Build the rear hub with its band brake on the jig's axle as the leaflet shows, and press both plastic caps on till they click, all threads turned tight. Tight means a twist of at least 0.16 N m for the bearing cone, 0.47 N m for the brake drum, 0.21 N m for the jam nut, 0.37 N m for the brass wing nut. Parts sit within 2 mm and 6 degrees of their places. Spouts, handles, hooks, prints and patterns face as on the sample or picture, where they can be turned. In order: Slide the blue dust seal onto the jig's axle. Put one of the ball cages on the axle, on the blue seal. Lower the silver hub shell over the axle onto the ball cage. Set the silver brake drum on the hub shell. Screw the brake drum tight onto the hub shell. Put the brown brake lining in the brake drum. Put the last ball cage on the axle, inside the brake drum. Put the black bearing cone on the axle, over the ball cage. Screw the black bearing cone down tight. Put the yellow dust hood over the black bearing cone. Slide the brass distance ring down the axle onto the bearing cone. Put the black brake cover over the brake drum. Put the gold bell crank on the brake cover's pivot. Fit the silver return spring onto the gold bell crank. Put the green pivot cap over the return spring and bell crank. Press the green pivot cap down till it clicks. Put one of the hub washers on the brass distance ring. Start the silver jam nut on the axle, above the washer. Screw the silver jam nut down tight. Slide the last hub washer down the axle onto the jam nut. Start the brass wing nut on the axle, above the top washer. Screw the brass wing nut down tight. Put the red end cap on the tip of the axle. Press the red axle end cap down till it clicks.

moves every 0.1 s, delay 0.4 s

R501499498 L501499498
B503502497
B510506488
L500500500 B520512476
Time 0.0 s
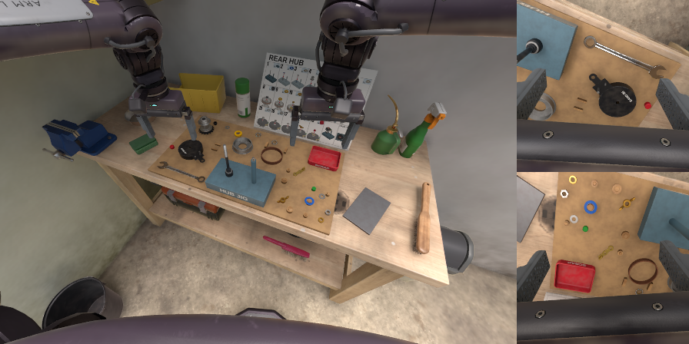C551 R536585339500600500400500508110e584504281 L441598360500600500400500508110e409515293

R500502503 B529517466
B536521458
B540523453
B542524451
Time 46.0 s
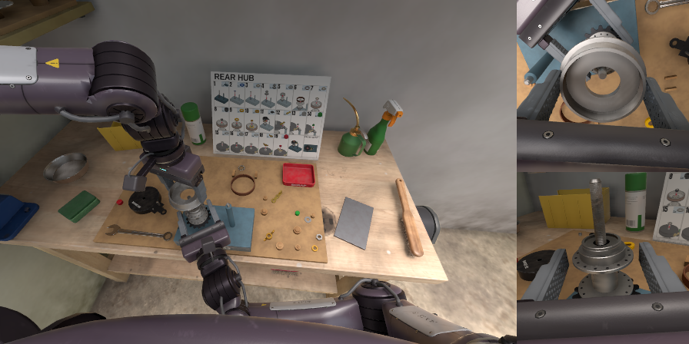C551 R456626321456500590590500544070e561621259 L458607318500600500407500537079e396518284

L501508498
L501505499
L501504499
L501504499e503499502
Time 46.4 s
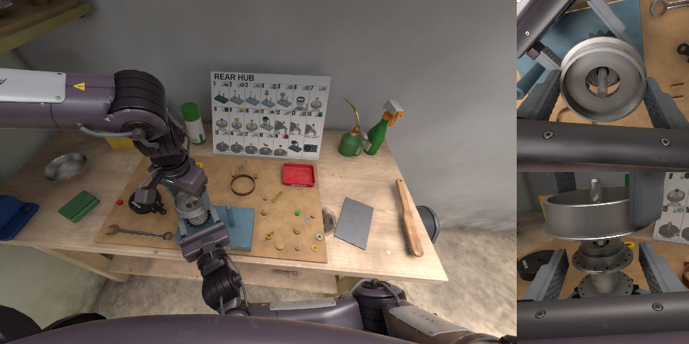C551 R457626320456500590590500544070e561621259 L458617318500600499407500537079e396521286

L501503499
L501501499
hold
hold
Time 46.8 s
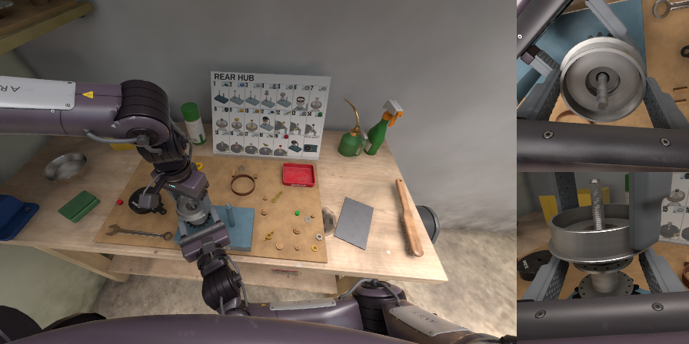C551 R456626320456500590590500544070e561621259 L458620318500600500407500537079e397522287

R501500499500500500460
R502500499500500501460
R502500499500500501460
hold
hold
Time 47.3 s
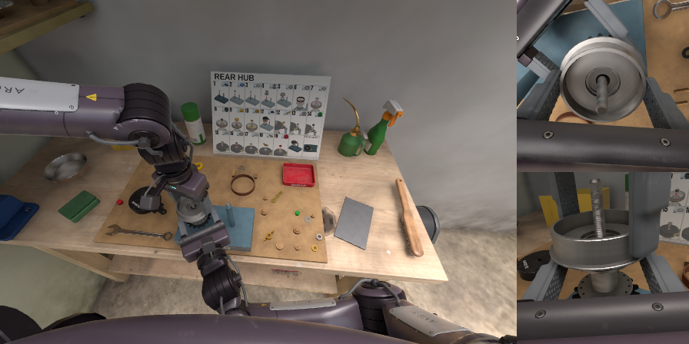C551 R456626321456500590590500544070e561621259 L458620318500600500407500537079e397522288

R501499499500500500460
R501499499500500500490
R501499499500500500490
R501499499500500500490
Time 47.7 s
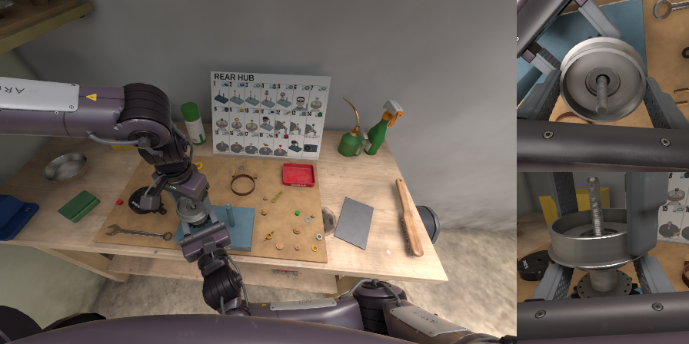C551 R457626320456500590590500544055e561621259 L458620318500600500407500537079e397522288

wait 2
L501500499500514500500
L501500499500529500500
L501500499501540500500
L501500499501547500500e500502501
L501500499500550500500
L501500499500551500500
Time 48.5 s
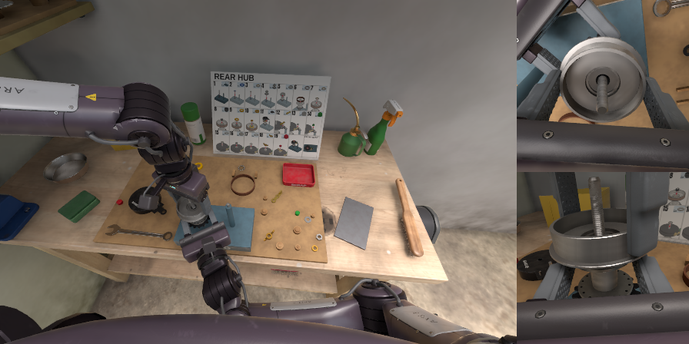C551 R457626321456500590590500544055e561621259 L458620318500600499413501550079e397522288

L501500498501551500500e500502501
L501500498501550500500
L501500498500550500500
L501500498500551500500
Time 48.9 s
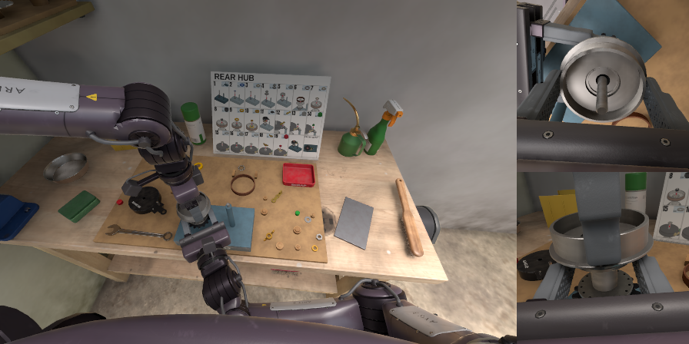C551 R457626320456500590590500544055e561621259 L458620318500600499466501594079e397521288

L501500498500551500500
L501500498500551499500e498506501
L501500498500550499500
L501500498500550499500
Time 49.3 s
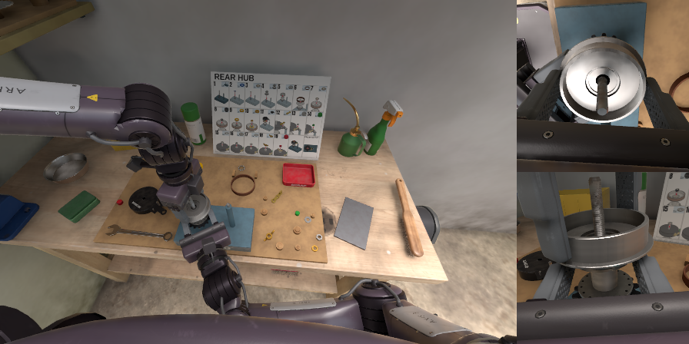C551 R457627320456500590590500544055e561621259 L458621318500600500541500591079e397521288

L501500498500551500500
L501500498500551500500e500503501
L501500498500550500500
L501500498499550500500
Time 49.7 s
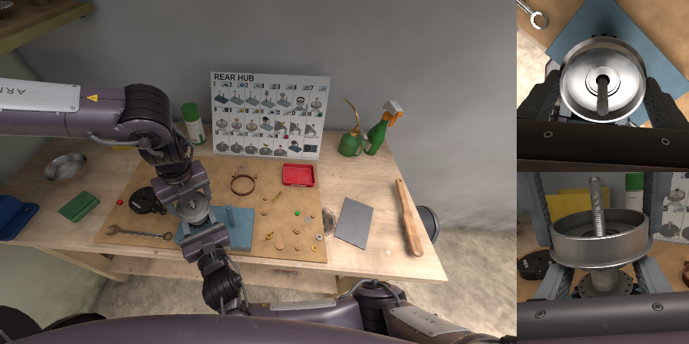C551 R457627320455500590590500545055e561621259 L458621318500600500593500538079e397522288

L501500498499551500500
L501500498500551500500e499502500
L500500498500551500500
L500500498499550500500
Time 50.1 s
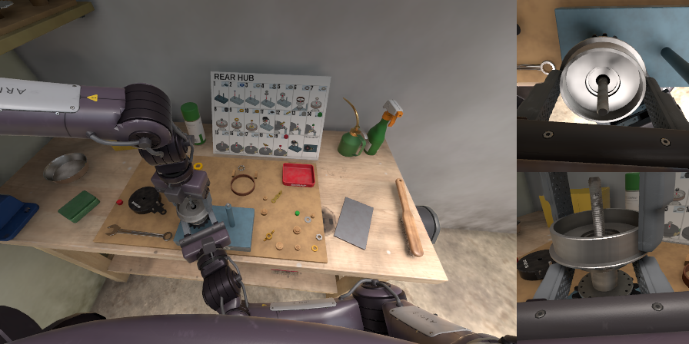C551 R457626320455500590590500545055e561621259 L458621318500600500593500463079e397522288

L500500498499550500500
L500500498500551500500
L500500498500551500500e499505502
L500500498500550501500
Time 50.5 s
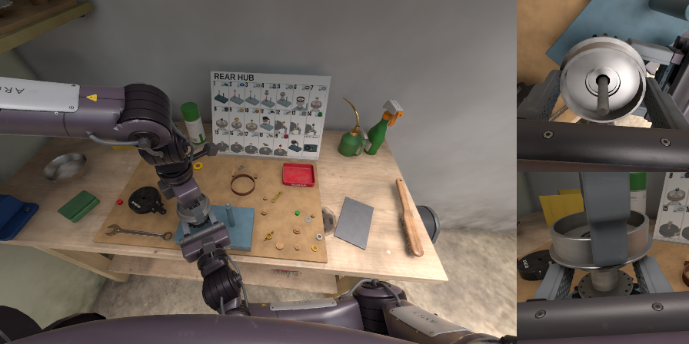C551 R457626320455500590590500545055e561621259 L458620318500600500541500409079e397521287

L500500498499550501500
L500500498500549500500
L500500498500540500500
L500500499500529501511
